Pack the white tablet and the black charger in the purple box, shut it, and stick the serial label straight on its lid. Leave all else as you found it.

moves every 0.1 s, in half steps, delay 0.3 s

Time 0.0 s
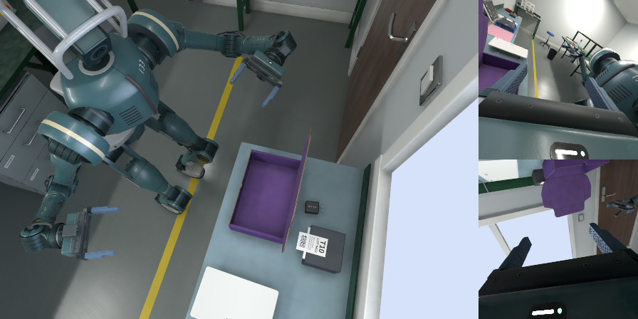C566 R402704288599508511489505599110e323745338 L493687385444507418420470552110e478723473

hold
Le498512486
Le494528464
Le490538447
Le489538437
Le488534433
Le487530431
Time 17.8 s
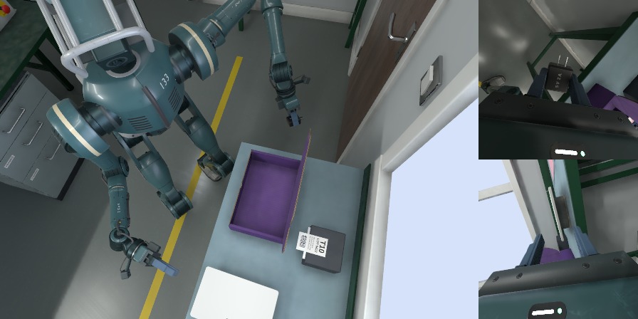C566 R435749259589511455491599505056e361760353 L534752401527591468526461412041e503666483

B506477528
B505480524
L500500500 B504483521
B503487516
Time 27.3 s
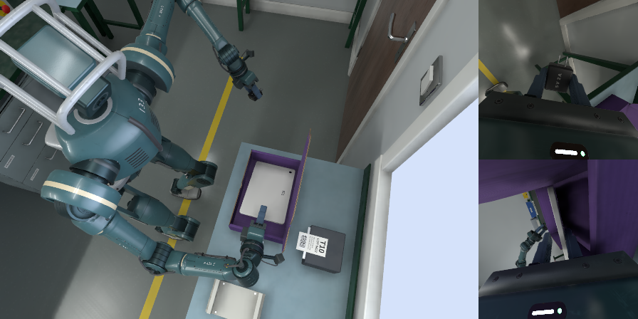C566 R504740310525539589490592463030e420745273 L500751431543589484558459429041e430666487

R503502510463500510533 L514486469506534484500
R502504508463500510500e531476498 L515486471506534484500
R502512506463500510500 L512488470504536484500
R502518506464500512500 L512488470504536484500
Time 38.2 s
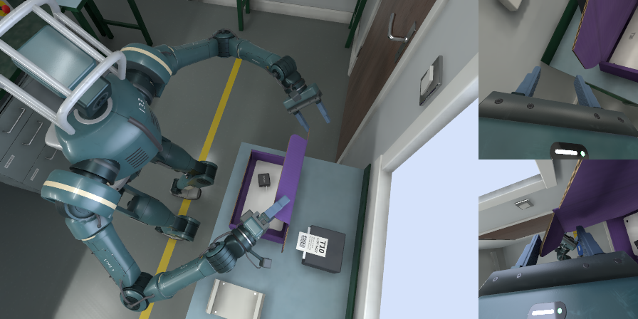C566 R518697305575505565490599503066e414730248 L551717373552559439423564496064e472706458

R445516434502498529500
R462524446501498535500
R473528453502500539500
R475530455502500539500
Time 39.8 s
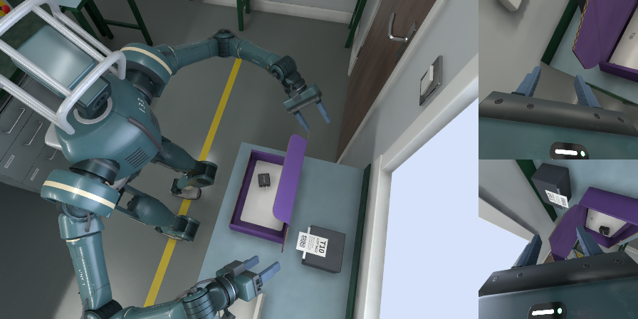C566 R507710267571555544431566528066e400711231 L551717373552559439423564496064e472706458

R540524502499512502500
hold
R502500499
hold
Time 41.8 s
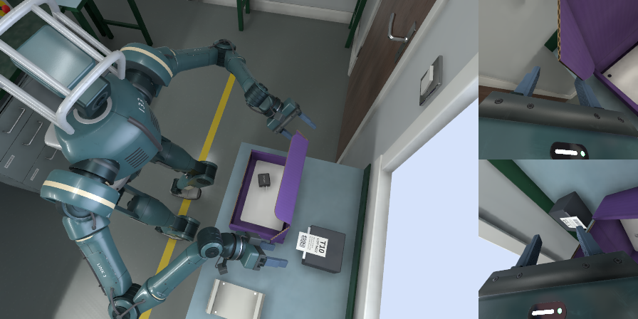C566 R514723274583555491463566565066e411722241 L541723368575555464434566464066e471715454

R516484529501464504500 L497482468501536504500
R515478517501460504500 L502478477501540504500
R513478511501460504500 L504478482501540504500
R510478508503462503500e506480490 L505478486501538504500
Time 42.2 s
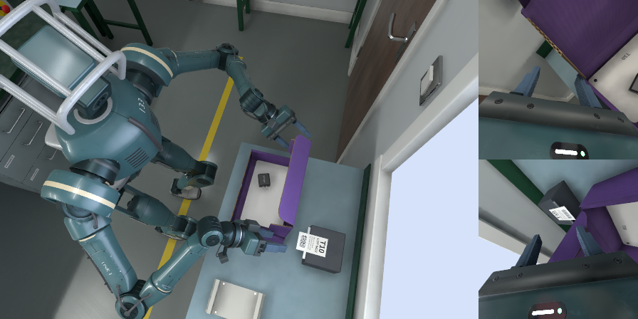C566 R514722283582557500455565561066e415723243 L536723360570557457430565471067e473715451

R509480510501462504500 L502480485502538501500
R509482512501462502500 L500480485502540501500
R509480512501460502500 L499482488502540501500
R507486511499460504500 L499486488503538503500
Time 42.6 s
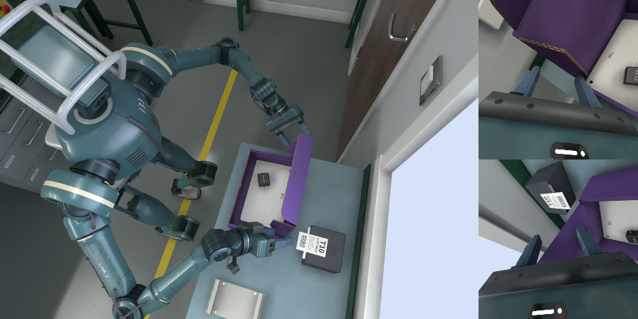C566 R517718286577559522438564546066e416717240 L537719356554559440423563493067e475710452

R505486511499462504500 L499488488503538503500
R503490512499462502500 L498488486502540501500
R503490512499464502500 L497492488504538501500
R503494510499476502500 L495496491502524501500
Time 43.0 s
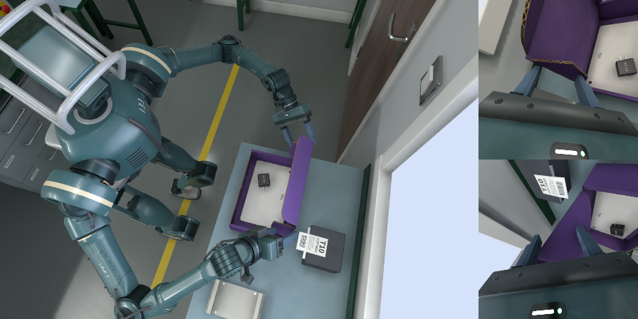C566 R519714288565562544425562523066e421713241 L537715353532562428424562519067e478706449

hold
hold
R501502502500500500500 L499502498
hold
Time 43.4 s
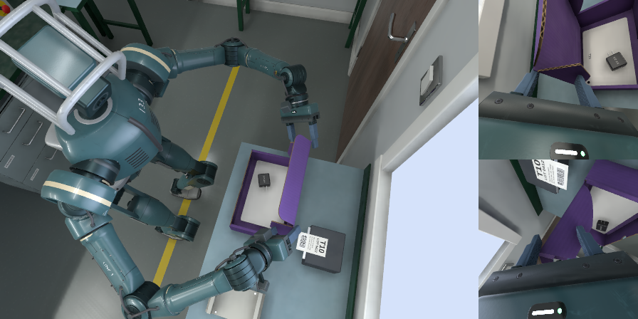C566 R520712290554563556421561507066e425710242 L537713352516563424429561536067e481705445

hold
R488514508498488501481 L486514502502512499481
R473522514499476502500 L471524506504524499500
R455524518499482502500 L455526510502520501500
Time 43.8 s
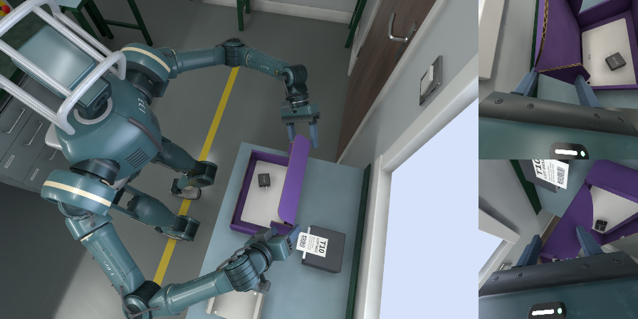C566 R519712290553563556421561506066e425710242 L537713352516563424429561536067e481705445

R442520522 L442518516
R428514524 L429512519500500500500
R424514525 L425510522
R429524519 L432524525
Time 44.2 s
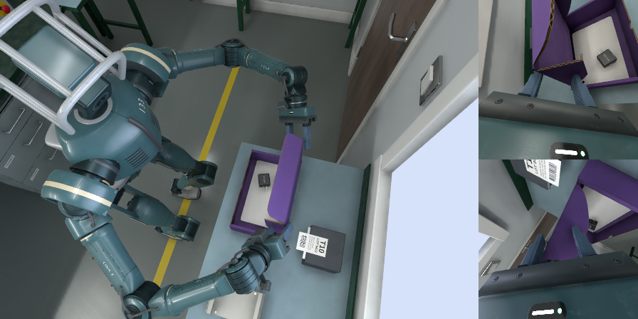C566 R513715292546564561421561497048e421712240 L531717353506564424434560545048e478707449

R436538515 L438538525
R434544516 L436542524
R431538519 L432538523
R440540516 L441540518
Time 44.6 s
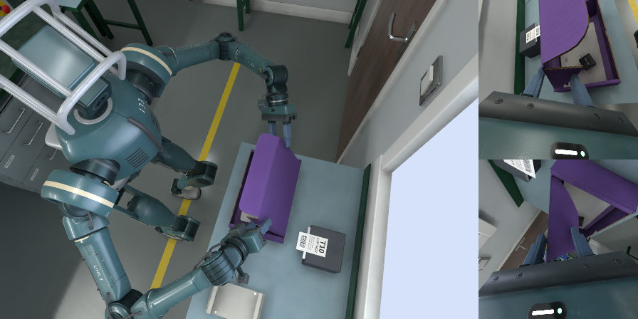C566 R500718296547564561421561496048e412714237 L518719357507564424434561545048e472708457

R454544515 L454546515
R465546509 L465546509
R471538508 L473538507
R483522505 L485522506
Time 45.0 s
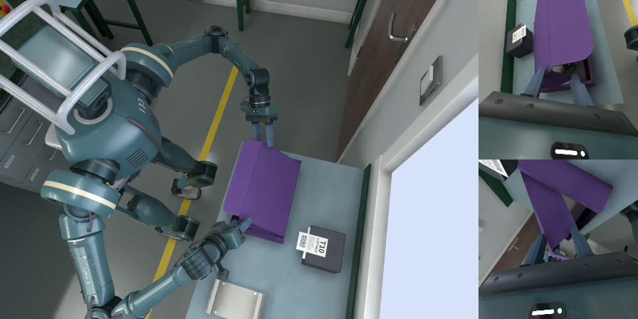C566 R487726299547564561420561497048e398715233 L505727361507564424434561544048e463708467

R494510502
L500502500
hold
R497496497500498500510 L501496504502500499460
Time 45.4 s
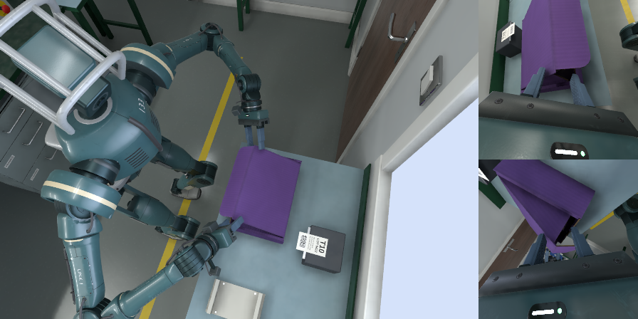C566 R481733301546564561420561497048e391716232 L499735363507564424434560545048e459708470

R487474483 L500472523500500500460
R477448467498500501500 L505450542499498502460
R477424467492504500500 L533458539497492513464
R486414479484506500500 L567484517496486522500
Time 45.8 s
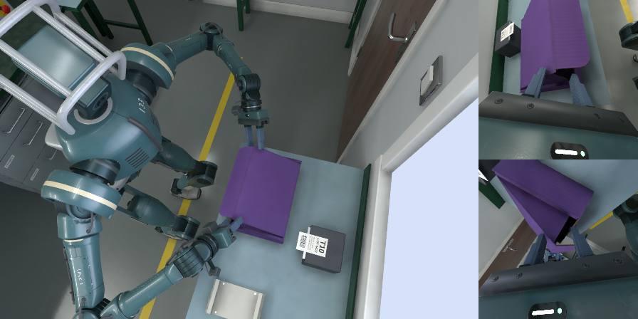C566 R480732299546564561420560496056e390714231 L499733365507564424434560545036e458707471

R500408494475508501500 L588508497495482528500
R510408508469510500500 L593518485494480531500
R521416530469510500500 L594522481494478531500
R528430550471508502500 L595524483494478531500
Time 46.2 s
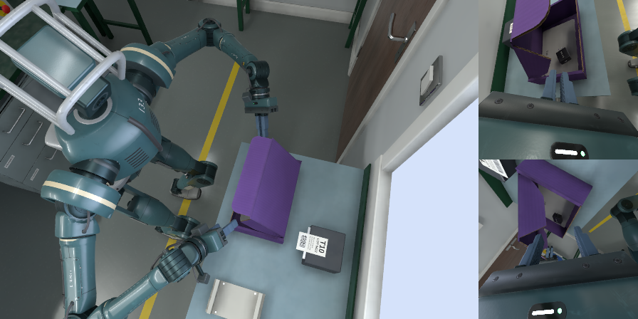C566 R476718294548569554420560493058e389707228 L508728370506563423425554539005e458705472

R536454571477506500500 L597524482494478531500
R539476583482506501500 L597524482494478531500
R541490588485504500500 L592526479495478528500
R542492592487504499500 L587530476495480526500
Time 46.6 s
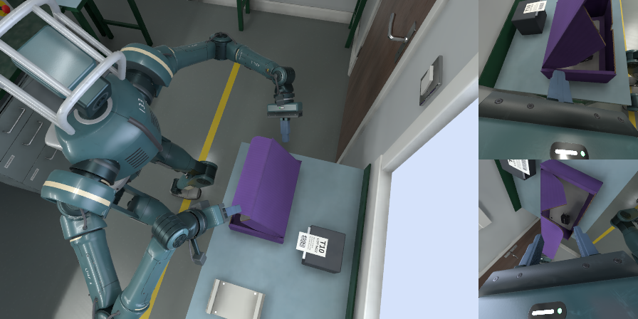C566 R482701304551579533420558486058e419700235 L530733366503560420409534522000e471712456

R542496592489504499500 L561540467497484519500
R539496591489504499500 L532550458499490513500
R539494589489502499500 L508554454
R539494589489502499500e559458581 L496552455
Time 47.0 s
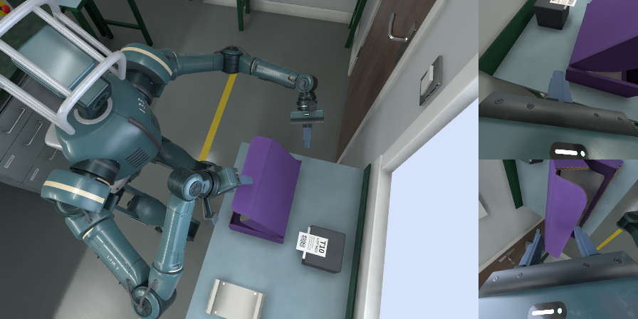C566 R489699320552582525419556483058e436696246 L546738362502557418402518509000e478713444

R541494590489504499500e554446583 L490552455
R538494585489504499500 L490548457e498520476
R523498554 L493534473
R510496520
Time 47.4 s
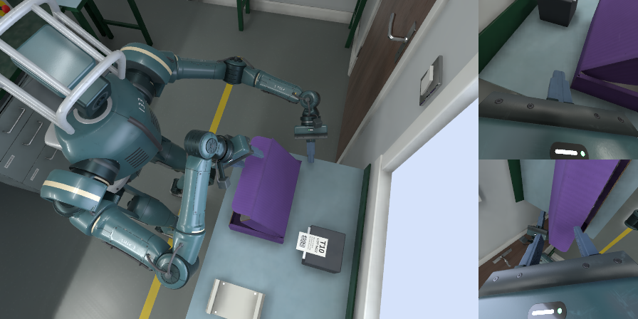C566 R497698339553583517419555480058e451689263 L548748353503558418401514507000e480716434

R500502500
L500500500
R502504499500500500500
R515526494 L496500499
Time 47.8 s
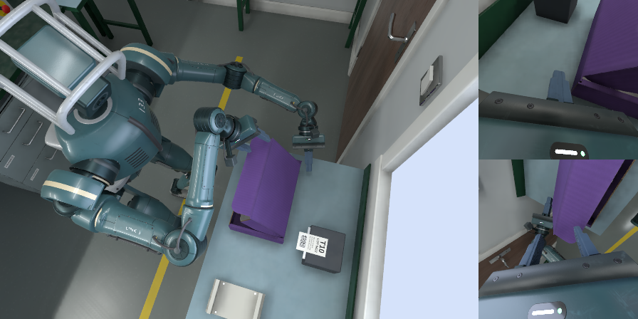C566 R501697348553584513419555480058e457682275 L546754348503558418401514507000e480719431

R524552489 L489500499
R496572499 L487500497
R456582512 L487498497
R443594518
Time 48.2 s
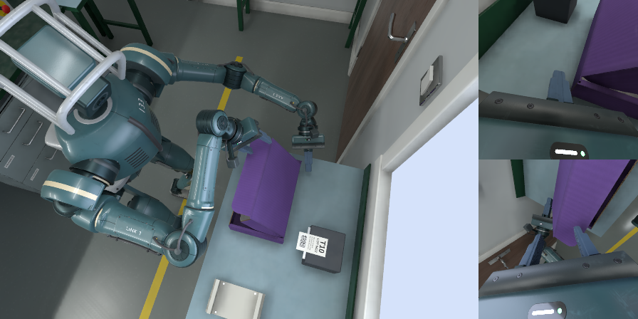C566 R504703347553584513419554480058e456685274 L545754348503558418401514507000e480719432

R454598515e488562495
R475582507499500498500
R494558502501500498500
R510540497
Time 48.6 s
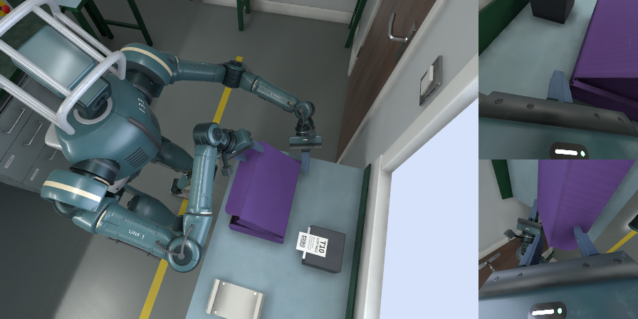C566 R495721350553584513419555480058e454696272 L544754348503558418401514507000e479719433

R519530493
R523522492498500501500
R525516491499500502500
R517516493
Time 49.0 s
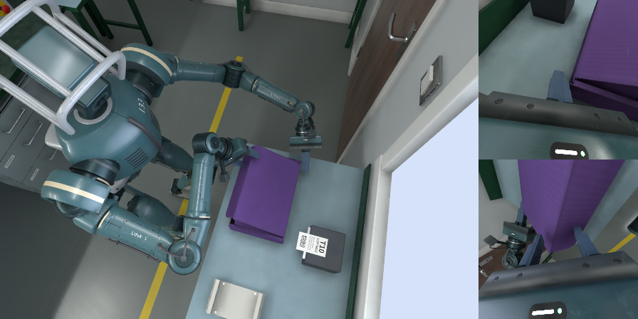C566 R494730350554583514419556480058e453701271 L544754348503558418401514507000e479719433

R511516495
R508512498
hold
hold
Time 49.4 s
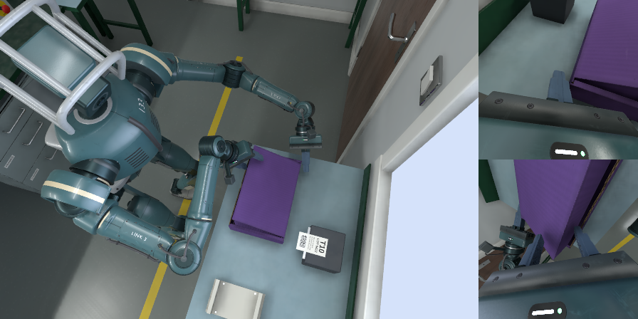C566 R497733349552584514418554480058e452702270 L544754348503558418401514507000e479719433

hold
R505508496
R506518498
R506522498
R504520499
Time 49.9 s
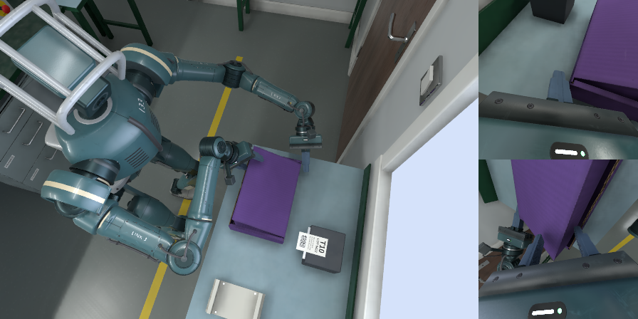C566 R497734349552584514418554480058e452703270 L544754348503558418401514507000e479719433

R492510502
R481504505
R477500506
R477502506
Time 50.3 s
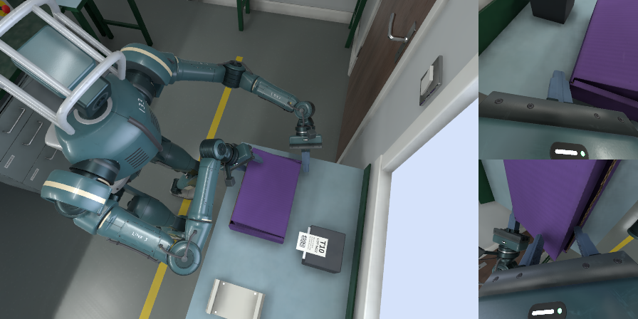C566 R496738350552584514418554480058e451705270 L544754348503558418401514507000e479719433

R481516507 L498500501
R489532505
R491542505
R494542502
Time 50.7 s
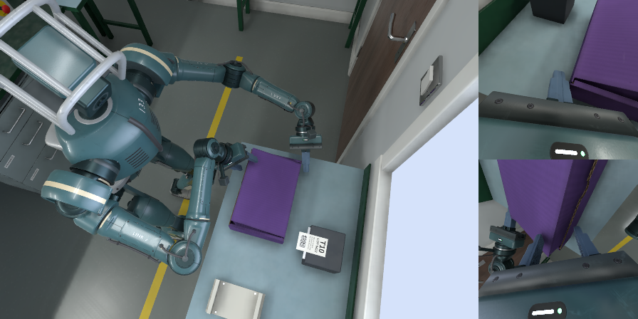C566 R491740351553584513419555480058e451706270 L544754348503558418401514507000e479720433

R496534501
R498522501
R500510500498500501500
hold
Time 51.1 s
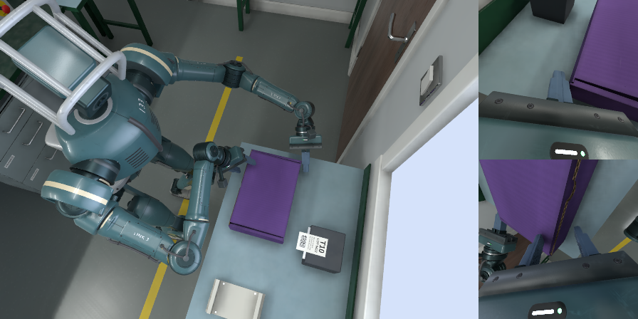C566 R490747351553584514419555480058e450709270 L544754348503558418401514507000e479720433

hold
R499460498501500502497 L508492508
R504418491501502502500 L515480517
R518406466499508496500 L513462525
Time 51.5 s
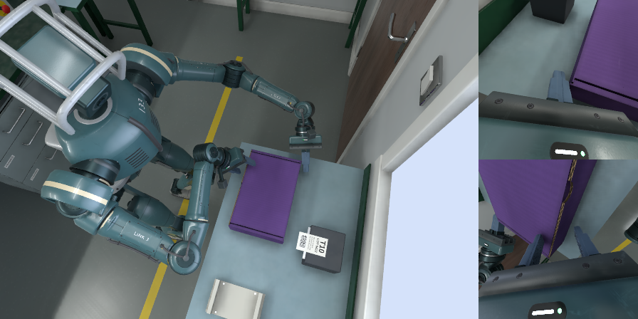C566 R490748351554583513419555480058e449710270 L544754348503558418401514507000e479720433

R530430436498516492500 L503448526
R542456410499522488500 L496440524
R547474398500524485500 L492440525
R550482393500524485500 L490438523
